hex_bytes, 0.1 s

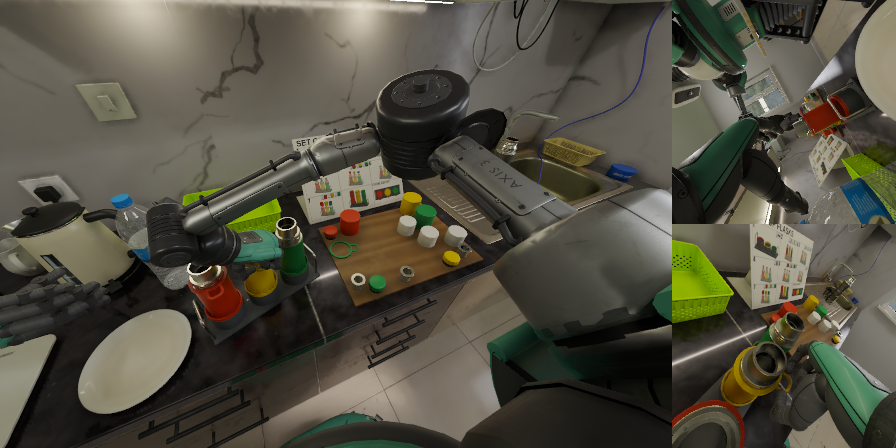R -153 394 296, -5 100 5, 68 0 74, 15, tips 17 26 106, 18 68 107, 6 45 63, -10 43 56, -22 42 51. L -416 323 201, 38 20 90, -92 1 38, 96, tips 15 12 123, 22 -105 124, 4 -106 125, -13 -107 121, -28 -105 102. Base. Head -23 40. Camera 553, 1 67 74, 100 -1 0

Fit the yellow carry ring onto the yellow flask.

800800800800800800E2E7FF7D380E7FA820801800800800800800800800800800800800800800800800000800800800800800800800800800800800800800800800800800800800800
